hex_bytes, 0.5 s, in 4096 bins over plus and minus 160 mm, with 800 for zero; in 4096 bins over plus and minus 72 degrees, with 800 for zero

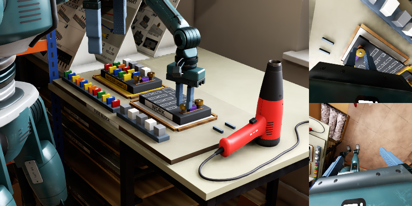R -76 242 844, 0 100 0, -26 0 -96, 110. L 98 631 1458, -1 100 1, -82 -1 57, 24. Base. Camera 1491, 0 40 92, 100 -1 0

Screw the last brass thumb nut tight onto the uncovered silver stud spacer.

8008008008008008000007FB8037FD8017FF830B01800800800
